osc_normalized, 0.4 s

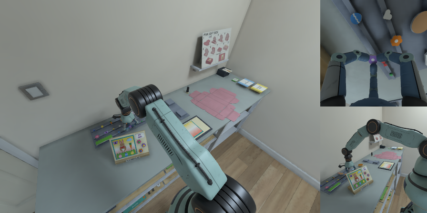R 627 40 38, 0 -1 -100, 51 -86 0, 19, tips 0 -19 133, 14 8 133, -15 9 133. Base. Camera 38 164 769, 60 -41 -68, -56 -83 0

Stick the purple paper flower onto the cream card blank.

[-0.347, -0.589, 0.003, 0.000, 0.000, 0.000, 0.94, 0.000, 0.000, 0.000, 0.000, 0.000, 0.000, 0.000, 0.000, 0.000, 0.000, 0.000, 0.000]
